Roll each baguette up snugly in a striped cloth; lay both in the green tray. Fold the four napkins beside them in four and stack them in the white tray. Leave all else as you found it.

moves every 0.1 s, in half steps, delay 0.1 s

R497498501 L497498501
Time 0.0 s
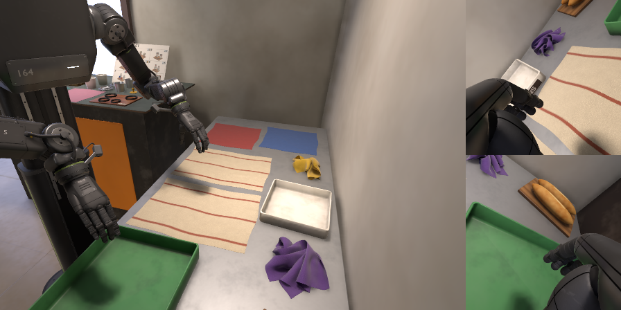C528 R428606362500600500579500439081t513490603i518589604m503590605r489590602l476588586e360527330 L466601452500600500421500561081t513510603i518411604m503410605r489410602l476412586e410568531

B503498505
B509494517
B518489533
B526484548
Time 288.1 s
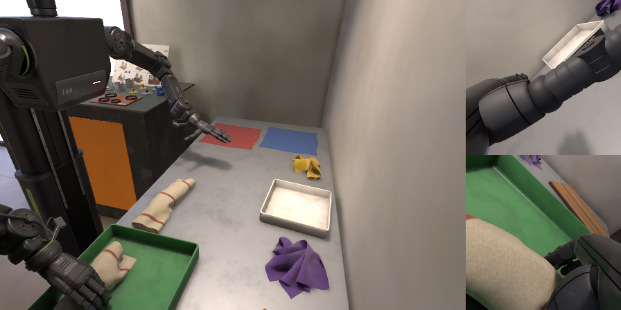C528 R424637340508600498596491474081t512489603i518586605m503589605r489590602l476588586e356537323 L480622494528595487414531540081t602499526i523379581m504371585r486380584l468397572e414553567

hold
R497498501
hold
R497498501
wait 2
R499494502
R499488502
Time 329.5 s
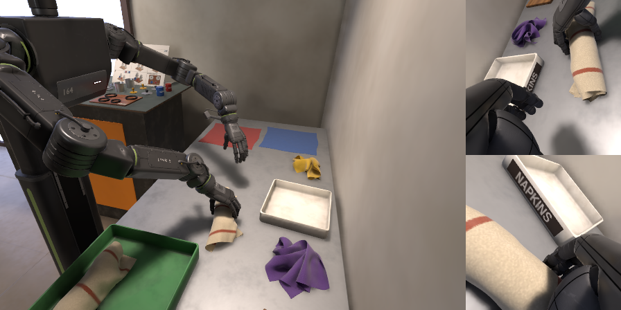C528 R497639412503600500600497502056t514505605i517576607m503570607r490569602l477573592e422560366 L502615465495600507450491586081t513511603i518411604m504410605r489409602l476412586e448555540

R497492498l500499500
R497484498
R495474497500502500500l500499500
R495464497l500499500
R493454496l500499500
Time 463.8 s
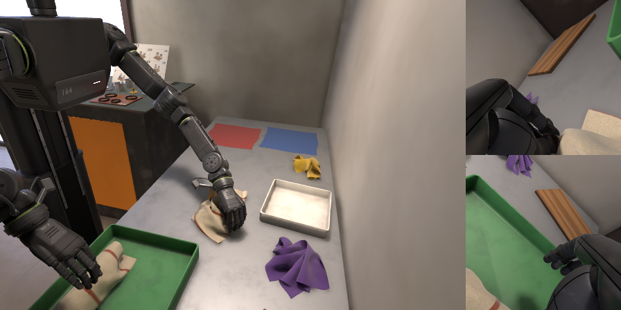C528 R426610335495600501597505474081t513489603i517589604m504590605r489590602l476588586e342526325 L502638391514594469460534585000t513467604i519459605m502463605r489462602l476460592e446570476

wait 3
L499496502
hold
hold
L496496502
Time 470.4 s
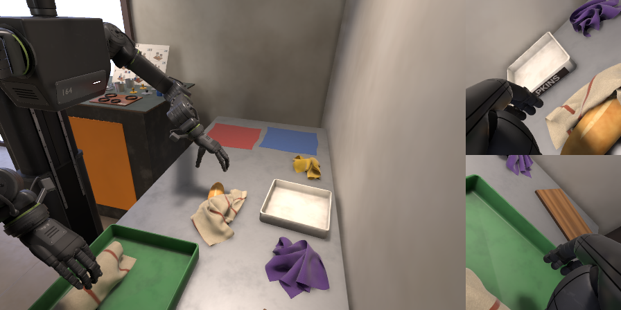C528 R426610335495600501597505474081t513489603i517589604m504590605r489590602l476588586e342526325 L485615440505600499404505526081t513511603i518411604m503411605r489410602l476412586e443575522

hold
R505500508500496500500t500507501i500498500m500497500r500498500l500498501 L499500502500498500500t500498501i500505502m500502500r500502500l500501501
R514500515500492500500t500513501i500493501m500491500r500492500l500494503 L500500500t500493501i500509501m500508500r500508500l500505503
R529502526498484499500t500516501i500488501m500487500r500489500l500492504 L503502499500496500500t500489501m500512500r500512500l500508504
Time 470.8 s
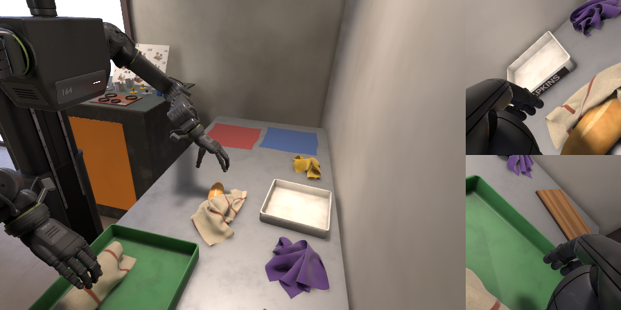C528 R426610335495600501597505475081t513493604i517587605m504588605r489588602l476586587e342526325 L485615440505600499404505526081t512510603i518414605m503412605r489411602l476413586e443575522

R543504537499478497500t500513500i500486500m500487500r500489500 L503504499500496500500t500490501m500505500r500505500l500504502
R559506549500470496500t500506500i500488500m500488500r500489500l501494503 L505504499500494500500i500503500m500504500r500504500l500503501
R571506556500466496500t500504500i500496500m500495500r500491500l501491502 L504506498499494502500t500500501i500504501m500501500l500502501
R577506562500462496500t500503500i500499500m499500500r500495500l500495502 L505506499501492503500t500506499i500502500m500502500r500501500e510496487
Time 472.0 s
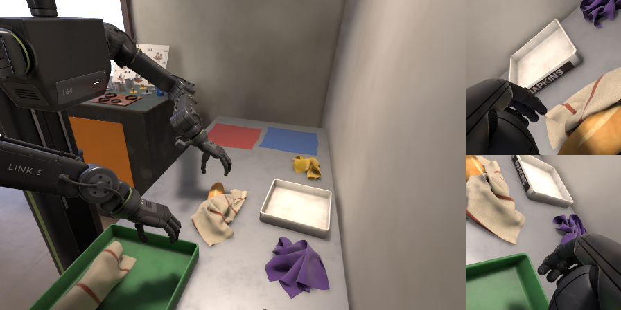C528 R461614362499600500594501534047t513510604i517569605m503570605r489569602l477571592e382528325 L488618438503600500401503514064t512499605i518423605m503423605r490422602l476421590e448571517

R575520565500460496500e592522540 L503514499500494500500
R570528567502458497500e583538544 L503518499
R567534567501458498500 L500524500
R564540568501460498500 L499528502
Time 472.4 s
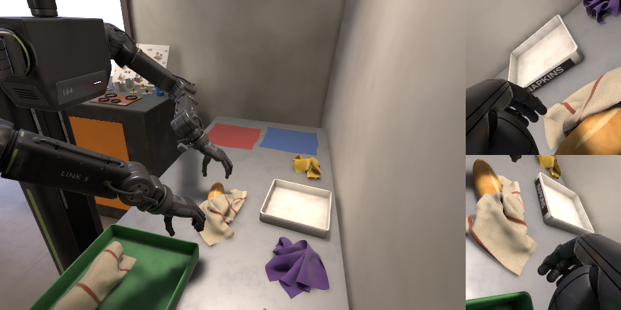C528 R474618372500600501583499556047t513510604i517569605m503570605r489569602l477571592e398531331 L489621438503600500401503511064t512499605i518423605m503423605r490422602l476421590e449571516

R562544569501460498500 L499530502
R558548567501462498500 L497530501
R551548563501464498500 L497532501
R543548553501470498500 L497534501500500500500
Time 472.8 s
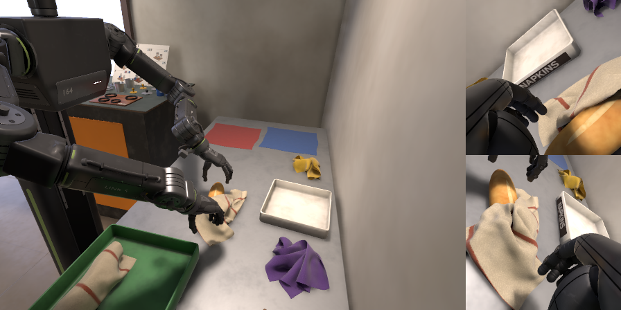C528 R485626383500600501568499573047t513510604i517569605m503570605r489569602l477571592e409543340 L489626438502600500401502511064t512499605i518423605m503423605r490422602l476421590e448572515

R531548542499476497500 L499536502
R520546526499484497500 L498538503
R510544515 L498538503
R503540506 L497536501
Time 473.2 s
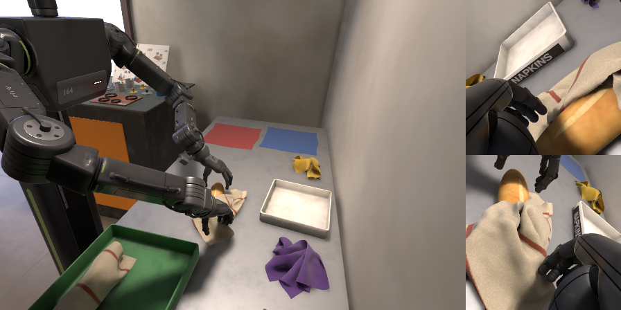C528 R490634390501600502558498582047t513510604i517569605m503570605r489569602l477571592e415553352 L489633438502600500401502511064t512499605i518423605m503423605r490422602l476421590e446574514

R498538503 L497532501
R497532501 L497526501
R497526501 L497518501
R497520501 L497510501
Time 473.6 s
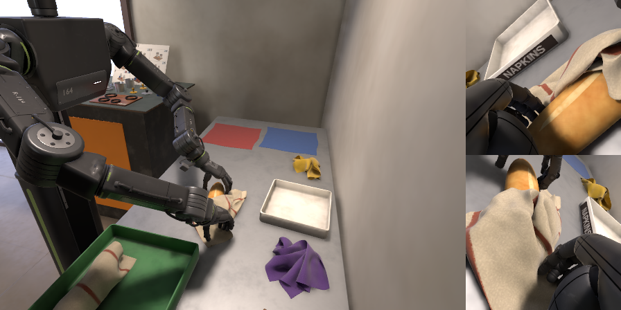C528 R491640390501600502557498582047t513510604i517569605m503570605r489569602l477571592e416559356 L489638438502600500401502511064t512499605i518423605m503423605r490422602l476421590e444576512

R497514501 L499506502
R497510501
hold
R497508501
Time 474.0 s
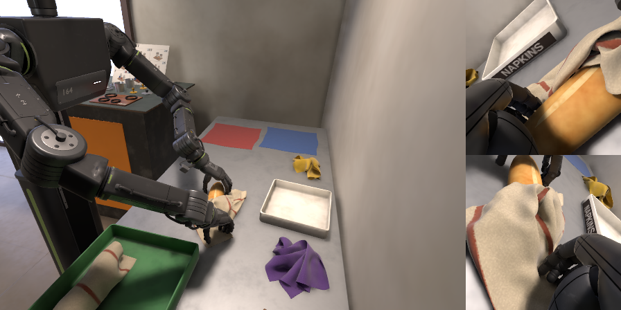C528 R491642390501600501557498582047t513509604i517569605m503569605r489569602l477571592e416560358 L489639438502600500401502511064t512499605i518423605m503423605r490422602l476421590e444577512

hold
Ri501500500
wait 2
Rm501500501
hold
L499498497
Rt499501500i500501500
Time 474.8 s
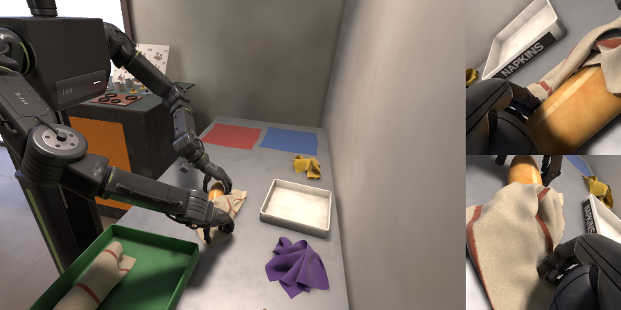C528 R491642390501600501557498582047t513509604i518569605m504569605r489569602l477571592e417561359 L489639438502600500401502511064t512499605i518423605m503423605r490422602l476421590e444577512

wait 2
Rt499502501 L500500500
Ri499501501
Rt499504500i499497500m500497500r500497500l500497500 Lt500499500i500503500m500503500r500502500l501502501
Rt500504500i500495500m500495500r500495500l500495500 Lt500497500i500505500m500505500r500504500l501504501
R497508501i500495500m500495500r500495500 Li500505500m500505500r500504500l500505501
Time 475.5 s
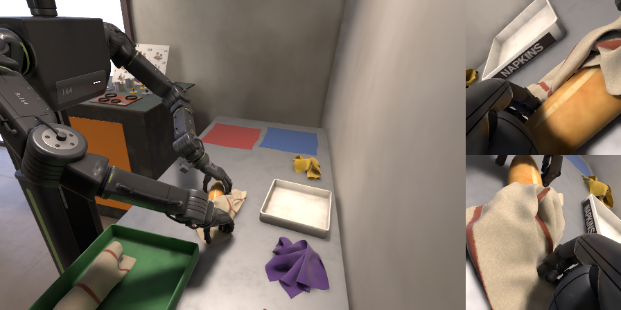C528 R491642390501600501557498582047t513509605i517569606m504569606r489569602l477570592e417560359 L489639438502600500401502511063t512499605i518423605m503423605r490422602l476421590e444577511

Rt500505500i500495500m500495500r500495500l500495500 Lt500497500i500505500m500505500r500504500l500505501
R498508503i500495500m500495500r500494500l500495500 Lt500497500i500505500m500505500r500504500l500506500
R498508503i500495500m500495500r500494500l500495500 Lt500497500i500499500m500505500r500504500l500505500
R498508503t500505500i500495500m500495500r500494500l500495500 Lt500497500i500498500m500505500r500505500l500504500
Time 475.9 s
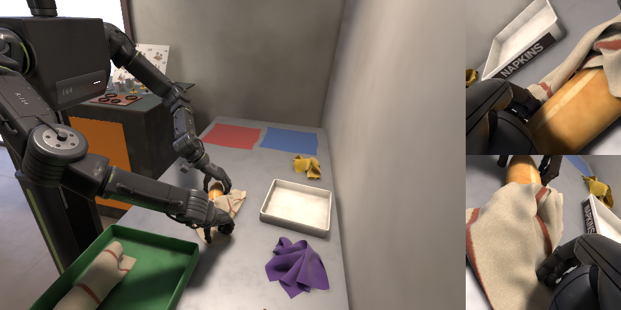C528 R491642390501600501557498582039t512511605i518563605m504562605r489562603l477564592e417561359 L489639438502600500401502511053t513495605i518429605m503430606r490428602l477429592e444577511

R498508503t500505500i500495500m500495500r500494500l500495500 Lt500497500m500505500r500505500l500505500
R498508503t500506500i500495500m500495500r500494500l500495500 Lt500497500m500505500r500505500l500505500
R500508504t501506500i500495500m500495500r500494500l500495500 Lt500496500m500506500r500505500l500505500
Rt501506500i500495500m500495500r500494500l500495500 Lt500497500i500502500m500501499l499500500
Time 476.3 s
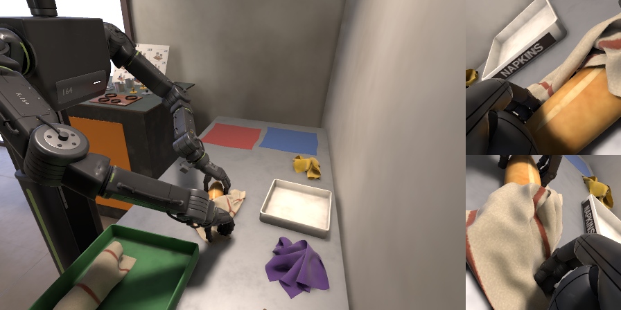C528 R491642391501600501557498582031t512514605i518557605m504556605r489554603l477557592e417561359 L489639438502600500401502511049t513493605i518428605m503435606r490434602l477436592e444577512

R498508503t501506500i500495500m500495500r500494500l500495500 Lt501489499i500506500m500502499l500499500
R498508503t501507500i500495500m500495500r500494499l500495500 Lt501482497i500510499m500504498
R498508503t500507500i500495500m500495500r500494499l500495500 Lt501482497i500509499m500506498
R498508503t500507500i500495500m500495500r500494500l500495500 Lt501481497i500511499m500511498r500503499l500501500
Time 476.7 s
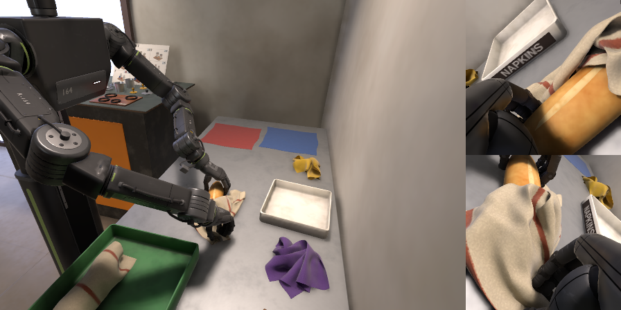C528 R492642392501600501557498582019t512519605i518551605m504550605r489546602l477551592e417561360 L489639438502600500401502511043t513489604i518431605m503435605r490437603l477436592e444577512

R498508503t500507500i500495500m500495500r500495500l500495500 Li499511499r500506499l500504500
R498508503t501507500i500495500m500495500r500495500l500495500 Lt501481497r500504499
R498508503t501507500i500495500m500495500l500495500
R498508503t501503499i500495499m500495499l500495500
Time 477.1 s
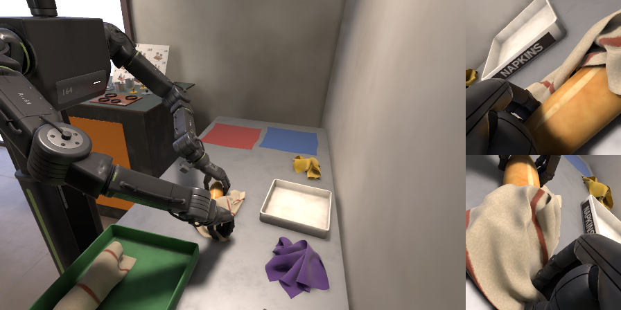C528 R492642392501600501557498582008t512525605i518545605m504544606r489540602l477545592e418561361 L489639438502600500401502511040t513488604i517433605m503438605r489439602l477439592e444577512

R498508503i500494498m500495499
Rt501510498i500497499m500499499
R496508502t502518495i499495498m500498498
Rt503524492i499492496m500496497
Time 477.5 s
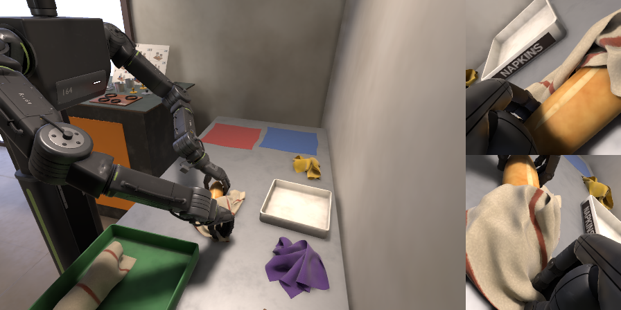C528 R493642393501600501557498582004t512524605i518541605m504540605r489538602l477540592e418561361 L489639438502600500401502511040t513488604i517434605m503438605r489439602l477440592e444577512

Rt503524491i499490495
Ri499490496
hold
hold
hold
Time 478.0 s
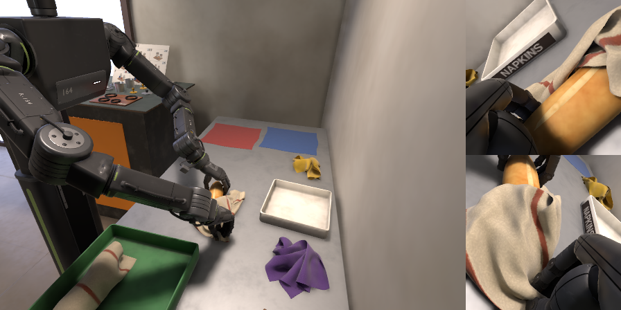C528 R493642393501600501557498582002t512527605i518541605m503541605r489538602l477540592e418561361 L489639438502600500401502511040t513488604i517434605m503438605r489439602l477440592e444577512

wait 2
L499498502e507494500
Re505500508 L500498504
L501498510
L501500514
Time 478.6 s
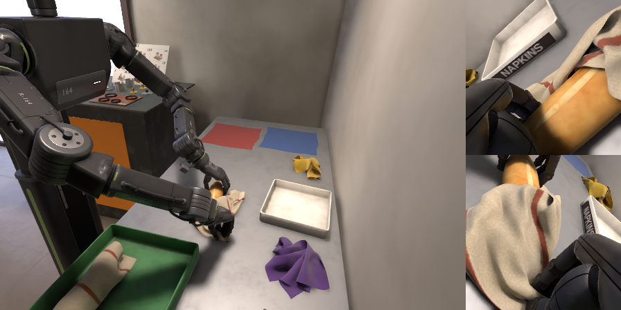C528 R493642393501600501557498582002t512527605i518541605m503541605r489538602l477540592e418561361 L489639438503600500401503511040t512488604i517434605m503438605r489439602l477440592e445576512

L500500519
L499498521
L501498522
L502498524
